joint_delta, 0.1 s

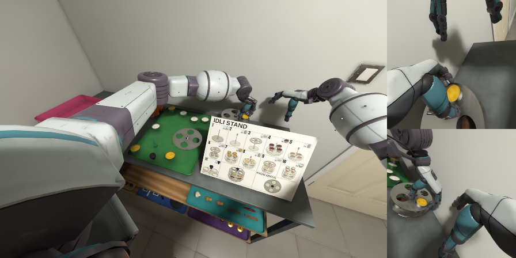R joints 95 11 -68 50 90 -50 -30, 959 104 194, 11 18 -98, 52 83 21, 119, tips 21 -14 152, 30 130 154, 6 130 154. L joints 98 42 -88 75 66 -52 27, 906 266 98, -4 6 -100, -98 21 5, 70, tips 21 -12 153, 34 -102 155, 9 -101 154. Torso joints 506. Base. Head 42 43. Camera 159 55 630, 54 49 -69, 67 -74 0

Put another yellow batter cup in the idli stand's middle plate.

Rt500500500i500500500m500500500 L500500500500500500500497t500498500i500500500m501500500 B500500500 E500500
